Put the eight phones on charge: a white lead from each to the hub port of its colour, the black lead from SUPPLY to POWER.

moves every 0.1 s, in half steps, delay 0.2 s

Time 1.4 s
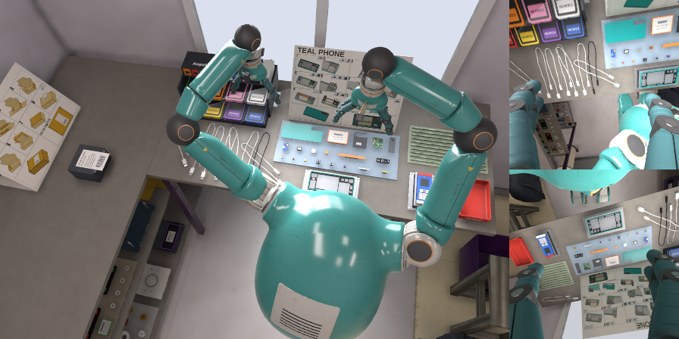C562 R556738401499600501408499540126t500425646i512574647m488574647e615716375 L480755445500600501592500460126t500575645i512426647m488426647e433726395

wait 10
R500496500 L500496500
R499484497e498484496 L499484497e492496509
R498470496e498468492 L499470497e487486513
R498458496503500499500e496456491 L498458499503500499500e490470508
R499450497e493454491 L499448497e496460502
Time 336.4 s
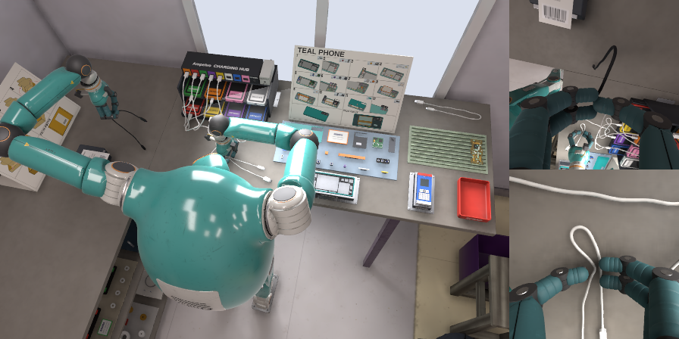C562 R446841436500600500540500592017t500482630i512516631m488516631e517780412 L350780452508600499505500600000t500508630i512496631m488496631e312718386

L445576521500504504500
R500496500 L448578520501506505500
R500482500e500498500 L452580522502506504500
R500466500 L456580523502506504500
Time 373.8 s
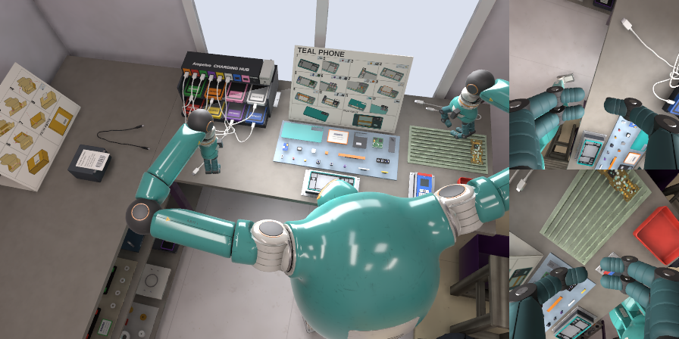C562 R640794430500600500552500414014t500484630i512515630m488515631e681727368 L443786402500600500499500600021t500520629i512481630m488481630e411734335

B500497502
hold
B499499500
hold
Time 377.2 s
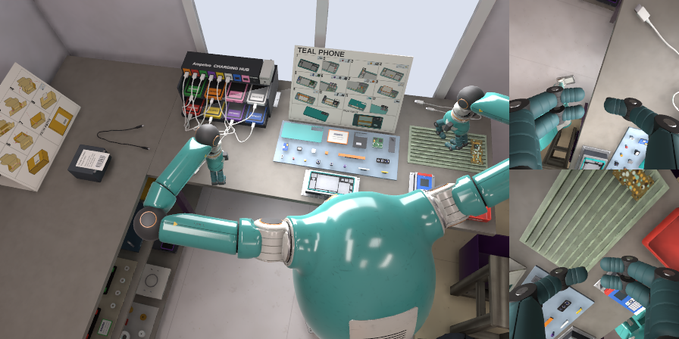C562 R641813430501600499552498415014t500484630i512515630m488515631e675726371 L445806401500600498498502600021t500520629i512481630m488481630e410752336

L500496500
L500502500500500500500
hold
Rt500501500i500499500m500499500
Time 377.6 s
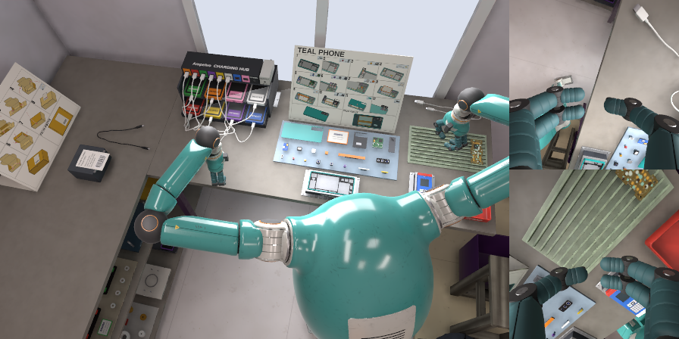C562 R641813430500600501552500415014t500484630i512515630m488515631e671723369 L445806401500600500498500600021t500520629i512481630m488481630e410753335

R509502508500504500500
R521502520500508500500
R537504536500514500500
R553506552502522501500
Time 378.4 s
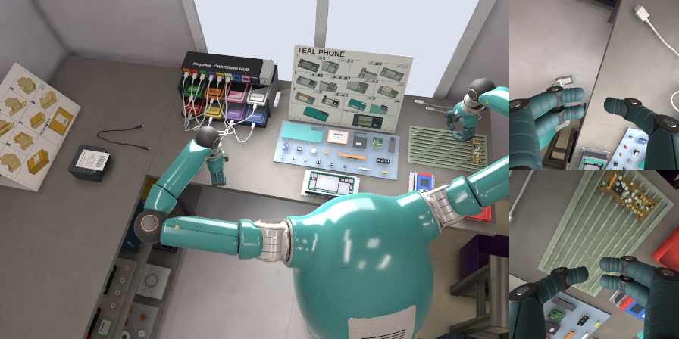C562 R652814441499600501536501407012t500485630i512514630m488514631e675730374 L445806401500600500498500600021t500520629i512481630m488481630e410753335

R574510575503552499500
R571516575504552498500
R562532572504548498500
R552550569504542498500
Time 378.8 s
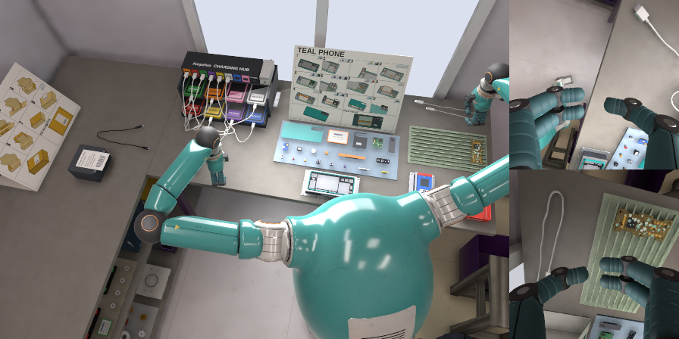C562 R669816458499600503500503400012t500485630i512514630m488514630e680750383 L445806401500600500498500600021t500520629i512481630m488481630e410753335

R537558555502534497500
R522558541502526497500
R511548528502516497500
R506534517502508497500
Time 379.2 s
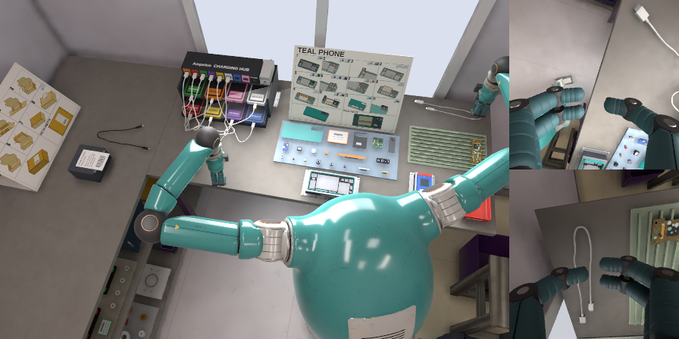C562 R681826472500600504468503405012t500485630i512514630m488514630e676769395 L445806401500600500498500600021t500520629i512481630m488481630e410753335

R504520509501504498500
hold
hold
R503516514500498500500
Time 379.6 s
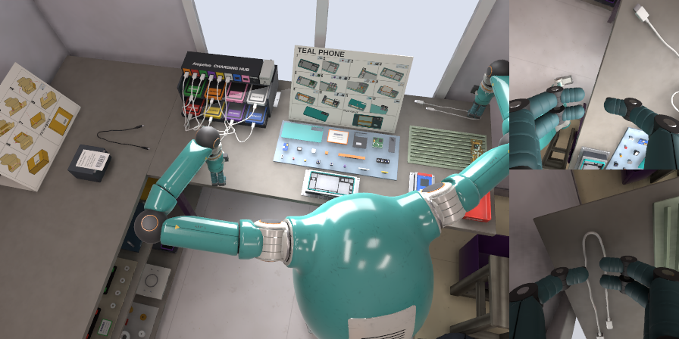C562 R683834476502600504460504409012t500485630i512514630m488514630e673774399 L445806401500600500498500600021t500520629i512481630m488481630e410753335

R504532524496496502500
R501540522493494503500
R500536512495494501500
R500522504
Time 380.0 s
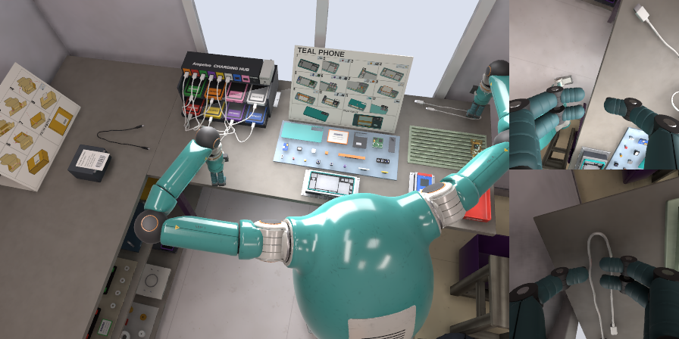C562 R683837478501600503461503408012t500485630i512514630m488514630e669777403 L445806401500600500498500600021t500520629i512481630m488481630e410753335

hold
hold
hold
hold
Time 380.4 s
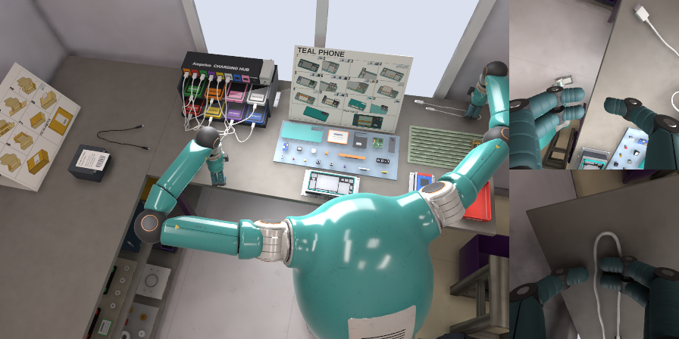C562 R683842480500600500463500407012t500485629i512514630m488514630e665780407 L445806401500600500498500600021t500520629i512481630m488481630e410753335

Rt500503500i500496500m500496500
Rt500504500i500495500m500495500
R502502501t500504500
Rt500504500i500495500m500495500
Rt500504500i500495500m500495500
hold
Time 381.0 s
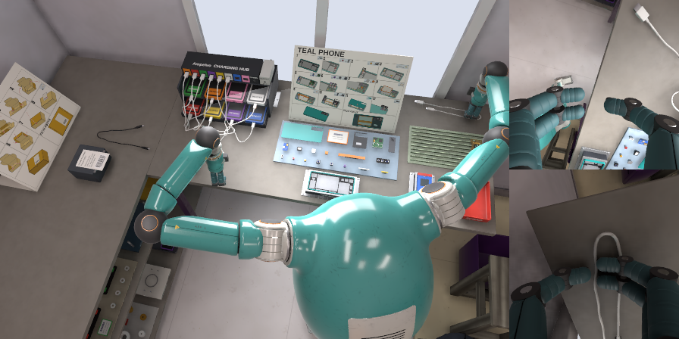C562 R683842480500600500463500407004t500488629i512510630m488510630e665780407 L445806401500600500498500600021t500520629i512481630m488481630e410753335

Rt500504500i500495500m500495500
Rt500504500i500495500m500495500
Rt500504500i500495500
Rt500500499i500499499m500499499
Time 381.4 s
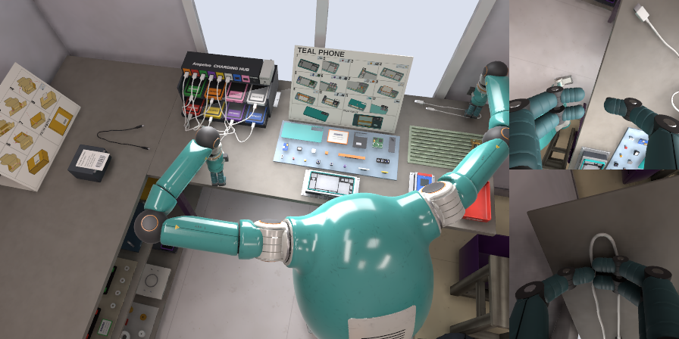C562 R683842480500600500463501407000t500492629i512506630m488505630e665780407 L445806401500600500498500600021t500520629i512481630m488481630e410753335

Rt500503498i500497498m500497498
Rt500505496i500496497m500495497
Rt500506496i500495497
hold
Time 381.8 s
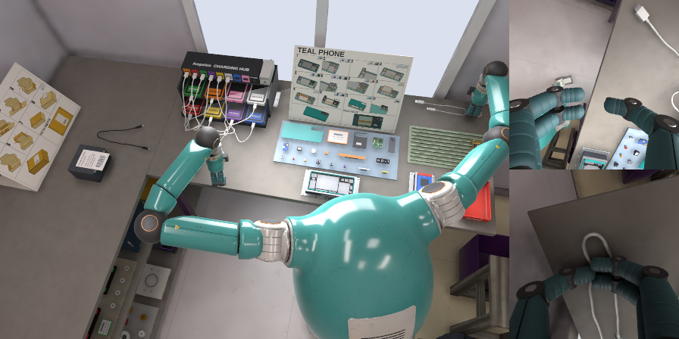C562 R683842480500600500463501407000t500492630i512504631m488504631e665780407 L445807401500600500498500600021t500520629i512481630m488481630e410753335

Rt500506497
hold
hold
hold
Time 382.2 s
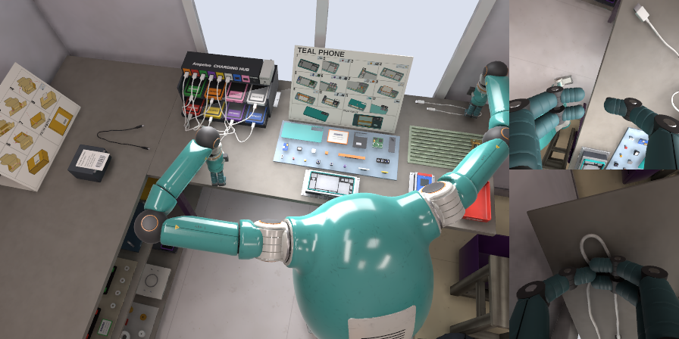C562 R683842480500600500463501407000t500493629i512503630m488503631e665780407 L445806401500600500498500600021t500520629i512481630m488481630e410753335

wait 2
R500498500
R500482500
R500466500
R500458500
R499464502
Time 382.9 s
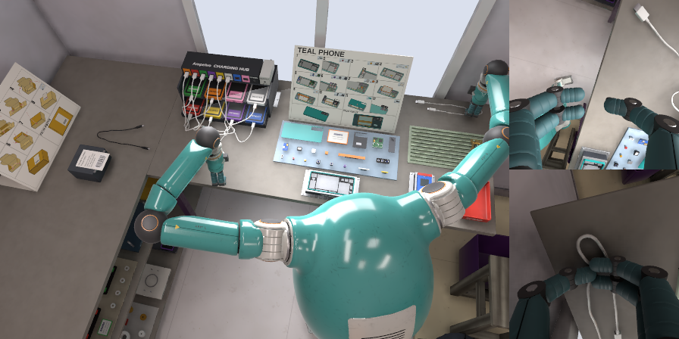C562 R683840480500600500463500407000t500493630i512503630m488504631e666779407 L445806401500600500498500600021t500520629i512481630m488481630e410753335

R499478502
hold
hold
hold
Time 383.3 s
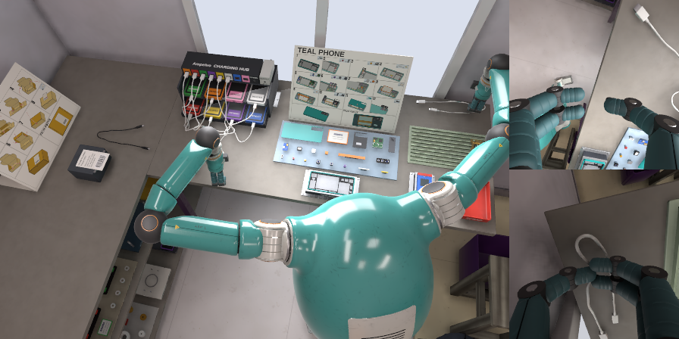C562 R683833480500600500463501407000t500493630i512503630m488504631e666776407 L445806401500600500498500600021t500520629i512481630m488481630e410753335

R497482498496500491500
R493458496492496479500
R485430494488488465500
R480410490486480454500
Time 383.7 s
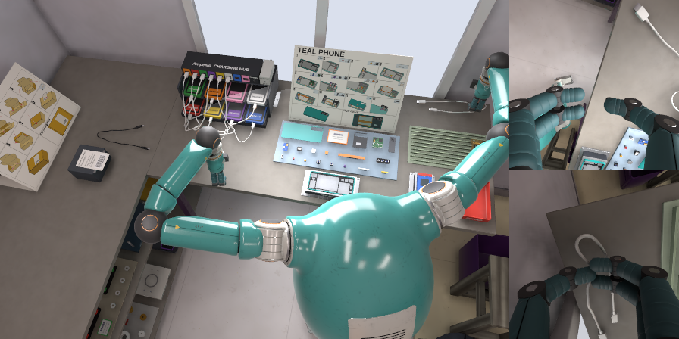C562 R683831480505600498464500407000t500493630i512503630m488504631e666775407 L445806401500600500498500600021t500520629i512481630m488481630e410753335

R478396489486470450500
R478392487489460449500
R476394481494452452500
R473402479499446455500
